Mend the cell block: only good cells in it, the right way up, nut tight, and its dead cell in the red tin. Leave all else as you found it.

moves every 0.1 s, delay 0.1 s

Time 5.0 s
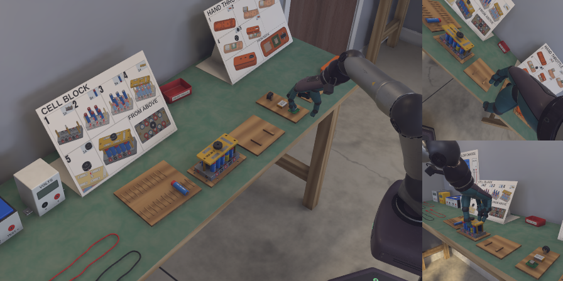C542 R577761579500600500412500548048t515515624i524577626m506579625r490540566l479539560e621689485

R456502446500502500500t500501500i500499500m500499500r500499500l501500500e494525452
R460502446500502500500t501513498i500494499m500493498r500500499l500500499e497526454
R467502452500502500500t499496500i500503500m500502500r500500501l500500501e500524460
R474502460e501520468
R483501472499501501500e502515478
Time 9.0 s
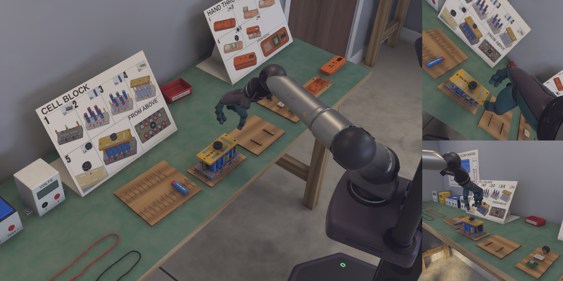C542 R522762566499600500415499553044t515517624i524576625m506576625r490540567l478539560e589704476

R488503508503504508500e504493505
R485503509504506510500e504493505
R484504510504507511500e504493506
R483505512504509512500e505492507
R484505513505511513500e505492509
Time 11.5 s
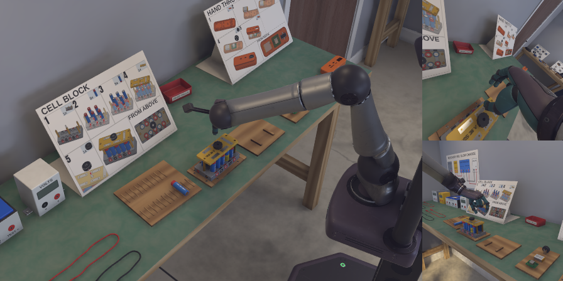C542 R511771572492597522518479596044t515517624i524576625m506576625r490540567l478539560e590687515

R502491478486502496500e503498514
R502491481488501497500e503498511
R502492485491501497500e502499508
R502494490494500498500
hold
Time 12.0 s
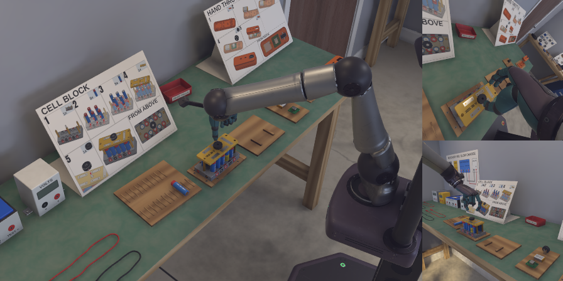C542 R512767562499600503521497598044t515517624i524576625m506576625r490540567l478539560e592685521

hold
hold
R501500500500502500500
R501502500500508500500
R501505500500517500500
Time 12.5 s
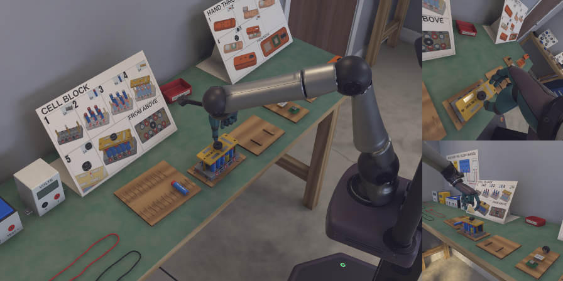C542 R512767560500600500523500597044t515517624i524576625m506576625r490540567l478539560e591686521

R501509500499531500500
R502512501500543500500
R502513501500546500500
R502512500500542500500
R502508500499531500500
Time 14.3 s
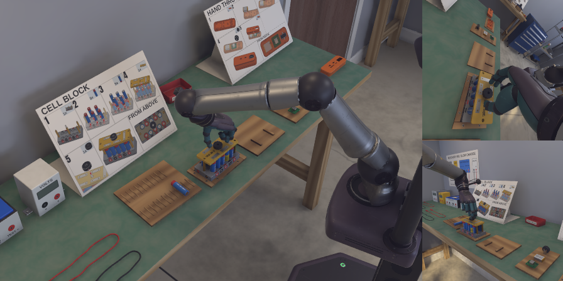C542 R512779561500600500584500554044t515517624i524576625m506576625r490540567l478539560e571698522

Rt500505500m500496500
Rt500504500i500496500m500496500
Rt500503500i500496500m500496500
Rt500503500i500496500m500496500
Rt500503500i500496500m500496500
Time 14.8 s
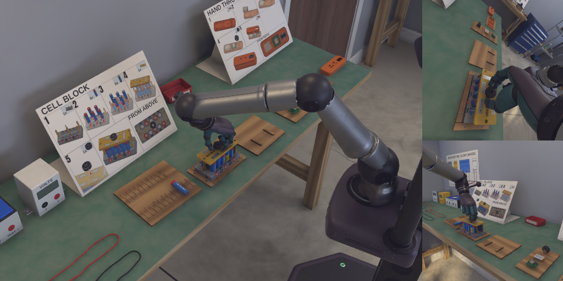C542 R512781561500600500584500554031t515524624i524569625m506570625r490540567l478539560e571699522

Rt500503500i500496500m500496500
Rt500503500i500496500m500496500
Rt500501500i500501500m500501500
Rt501507499i499497499m500497499r500500499l501500499
Rt501515496i499493498m500494497r500500497l501500497
Rt502520494i499489497m500490496
Rr500500497l501500497
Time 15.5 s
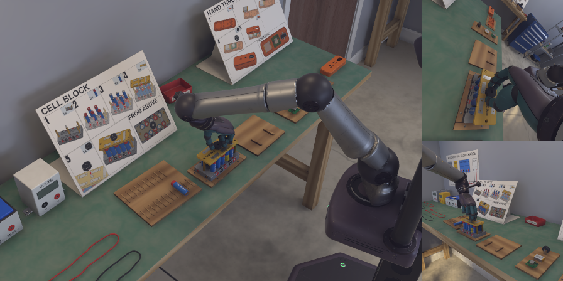C542 R512781561500600500584500554023t515528624i524565625m506566625r490540565l479539558e571699522

Rt502519494i498489497m500490497r500500497l501500497
Rr500500497
Rr500500497l500500498
Rr500500497l500500498
hold
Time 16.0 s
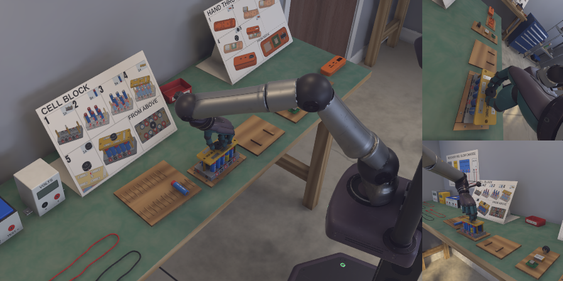C542 R512781561500600500584500554022t515528624i523565625m506565625r490540560l479539554e571699522

Rt502520494r500501497l500501498
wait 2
R502499500500497500500r500501499l500501499
R502499500500494500500
R502499500500489500500
R502499500500486500500r499501499l500501499
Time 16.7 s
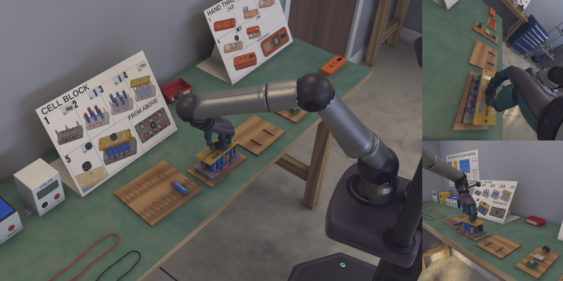C542 R512781561500600500582500557022t516528624i523565625m506565625r490541557l478541552e571698521

R501499500500482500500
R501499500500478500500
R501499501500471500500
R502499501500462500500t500519494r500501500
R501499501500451501500t500518494i499490497m500492497
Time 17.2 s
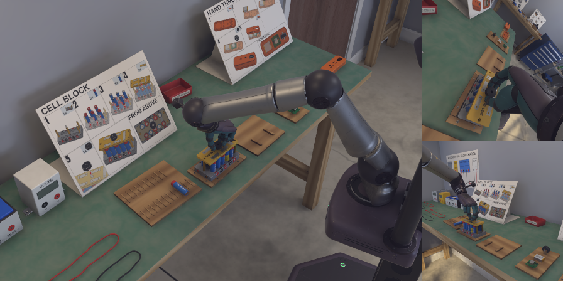C542 R512781561500600500563500578022t516528624i523565625m506565625r490542556l478542551e577694520

R501499500500442501500t499517495i499491497
R501499500500437500500
R502499500500435500500t500517495i499492498
R502499500500435500500
R502499500500437501500
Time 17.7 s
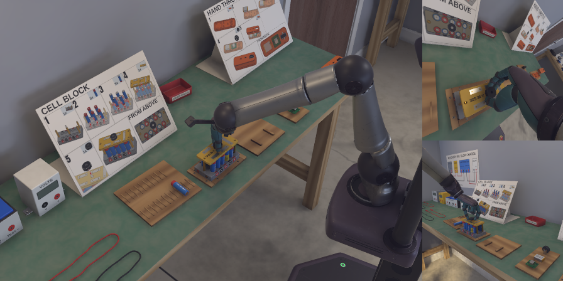C542 R512781561501600500483501599022t515528624i524564625m506565625r490543556l478542551e595684522

R502500500500445501500
R502500500500454501500t500516495m500493497
R502500501500461501500t500515496
R501500501499465501500
R501500501499466500500t501516495m500492497
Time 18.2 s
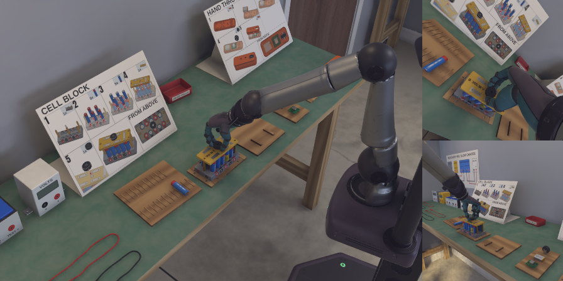C542 R513781560501600501414500551022t515528624i524565625m506565625r490543556l478542551e609680531

R501500501499466500500
R501500501499466500500e509505542
R501500501499462500500t501517495i498491497m499491497
R501500501499456500500t501518495i498490497
R501499500498450501500t501519494
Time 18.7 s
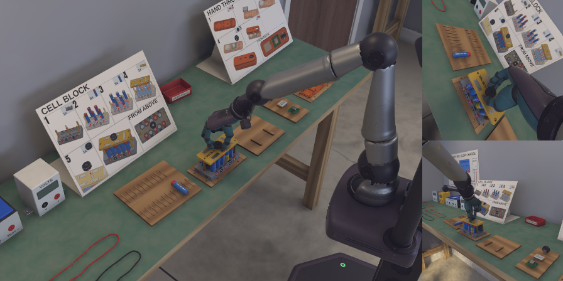C542 R513781561501600502400501500022t515528624i524564625m506565625r490543556l478542551e613682549

R501499500498444501500m500491497
R500499501498439500500t500520494
R500499501498436500500
R500499501498434500500
R501499500499434500500t500519494m500492497
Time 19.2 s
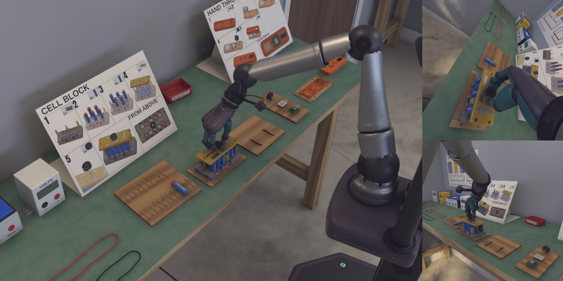C542 R513781561500600502429501430022t516528624i524564625m506564625r490543556l478542551e610694573

R501499500499434499500t500518494i499491497m500493497
R501499500500434499500t499517495
R500499500499437498500t500512497i499494498m500495498
R501499500500455498500t500504499i499498499m500498499
R501499500500479498500t500499500i500501500m500501500
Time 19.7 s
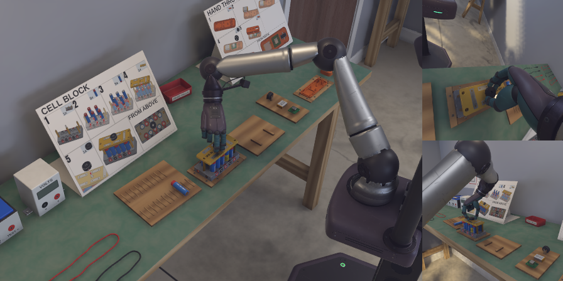C542 R512781561498600500520501402022t516528624i524564625m506565625r490543556l478542551e591713584

R501499500500514499500t499497500i500503500m500503500
R501500500500542499500t499495500i500505500m500505500
R502499500500560500500t499494500i500507500m500506500r500499502l501498504
R502499500499567500500t499496500r500498506l500499503
R502499500499569500500i500502500r500499504l501498506
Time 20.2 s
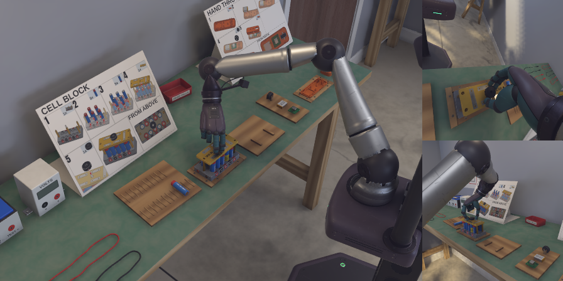C542 R512781561500600501500501400032t515523624i524570625m506570625r490542557l478541551e594709584

R501499501499570500500l500499503
R501500501500569500500t500501500r500500502l500500503
R501500500500568501500l500500502
R502500500500561501500r500500502
R501499500500554501500r500500502l501500502
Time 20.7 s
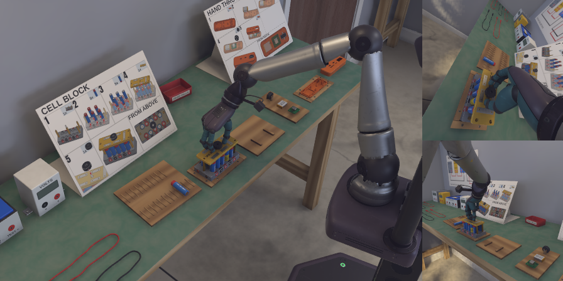C542 R512781561501600500410501457036t515521624i524572625m506572625r490541562l478540558e613687561

R501499500500547501500r500500502
R501498500500542501500r500500502
R501498500501537501500l500499501
R501498500501534501500r500499501
R501498500500533500500r500499501
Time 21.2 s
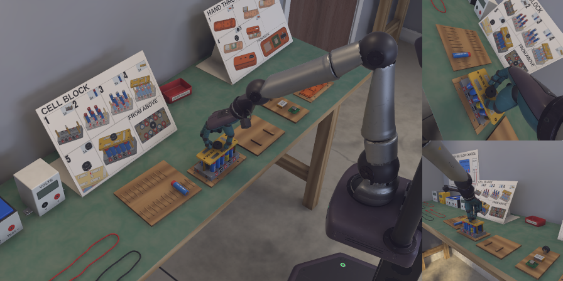C542 R513781561501600500402501522036t515522624i524572625m506572625r490541565l479539560e611680537

R501498500500534500500
R501498500500536500500
R500498500501537500500
R500498501501541500500
R500499501501550500500
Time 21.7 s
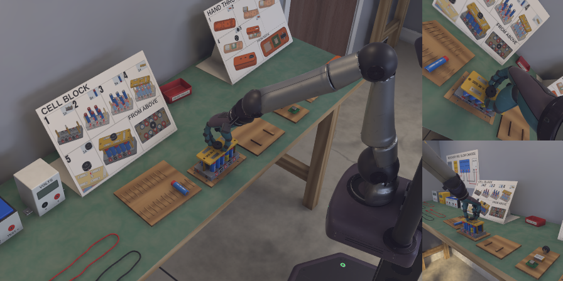C542 R513781560500600499423501564036t515522624i524572625m506572625r490540566l478539560e608680528

R500499501501560500500
R501499501501566499500
R501500500501568499500
R502500500501569499500e445527490
R502500499500569499500t500505500i500496500m500496500
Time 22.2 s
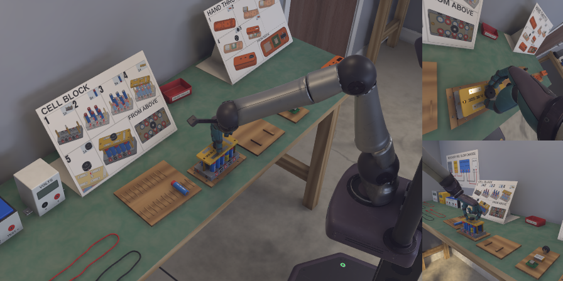C542 R512780561499600499499501600036t515522624i524572625m506572625r490540566l478539560e592685520

R502500499499569499500
R501501499499563499500i500496500m500496500
R501501499499543499500t500501500i500496500m501496500
R501500500499522499500i500501500m501500500
R502500500t501507498i499498499m500498499r500500499l501501499
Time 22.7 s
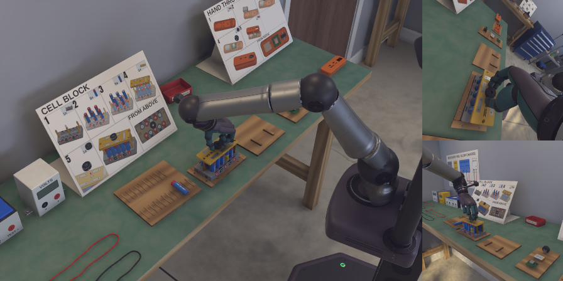C542 R512781561499600501581500559027t515525624i524567625m506568625r490540566l478539560e572698520

R502500500t501515496i499494498m499494497r500500497l501500497
Rt502522494i499490498m499491497
R502499501499498500500t502519494r500500497l501500497
R502499501500493500500t501518495i499492498r500500497l501501497
R502500501500484500500t501517495i499493498m500493498
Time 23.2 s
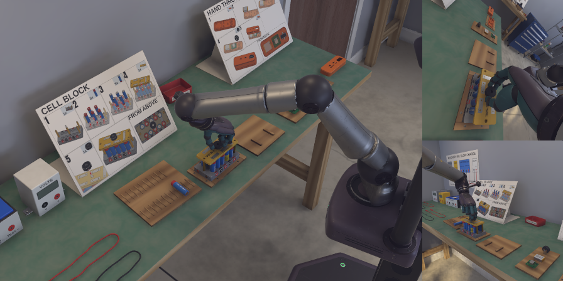C542 R512781560500600500584500554023t516528624i524566625m506566624r490540563l479539557e571699520

R502500500500466500500r500500497l500500498
R502500501500449500500t501516495m500494498r500501497l500500498
R502499501500438500500l500500498
R501499501500435500500
R501500500500434500500i499494498r500501498l500501498
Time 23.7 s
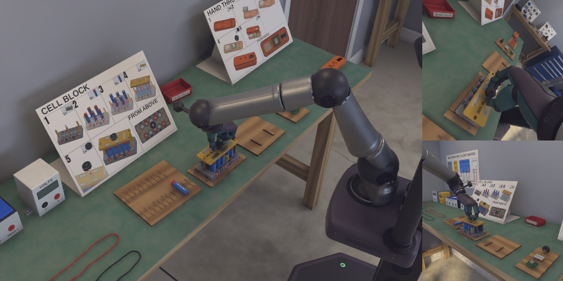C542 R512781561500600500544500590023t515527624i523565625m506566624r490541558l479540553e581691519

R501500500500433500500
R501500500500433500500
R502499500500435501500t500516496m500495498r499501499l500501499
R502499500500444501500
R502500500500454501500
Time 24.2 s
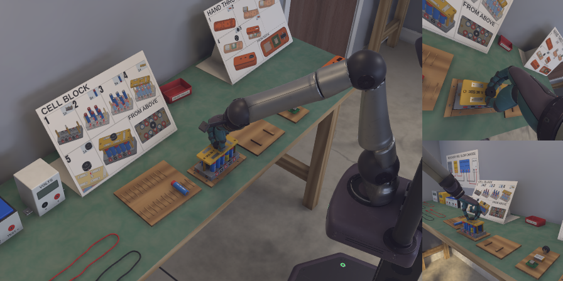C542 R513781561501600500441501581023t515528624i523566624m506566624r490542556l478541551e605681526

R501500501500461501500
R501500501500464501500
R501500501500466501500
R501500501500466501500
R500500501499466501500
